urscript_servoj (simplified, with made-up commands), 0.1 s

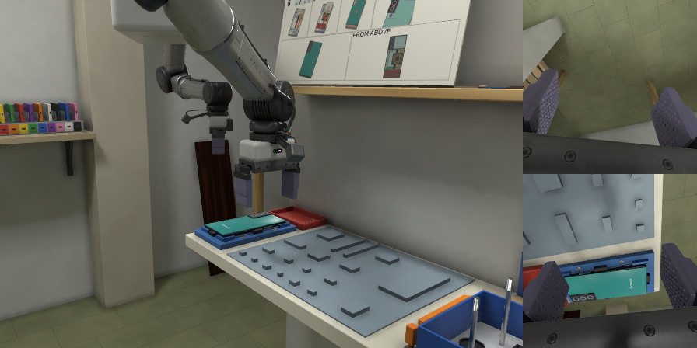R joints 0 75 -54 127 41 -62 -62, 223 -369 113, 0 0 -100, -87 -49 0, 94. L joints -19 52 -45 138 17 -86 62, 140 235 114, 0 0 -100, 0 100 0, 94. Torso joints 526. Base. Camera 122 -1128 314, 11 97 -21, 99 -11 1
right: servoj([-0.0019, 1.3146, -0.9388, 2.2107, 0.7073, -1.0774, -1.0760])
right: rq_move(1)
left: servoj([-0.3331, 0.9043, -0.7902, 2.4153, 0.2953, -1.5042, 1.0785])
left: rq_move(0)
set_torso([0.526])
set_base([0.000, 0.000, 0.0000])

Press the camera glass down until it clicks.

halt
